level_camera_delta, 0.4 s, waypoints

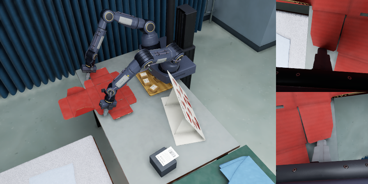R -492 1327 1459, -32 93 -18, -86 -37 -35, 0. L -308 1328 1085, -34 93 -15, 80 37 46, 0. Base. Camera 2132, -4 72 69, 100 6 0

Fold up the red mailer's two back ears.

R505470480490492485501 L490470515518507499500 B500500500
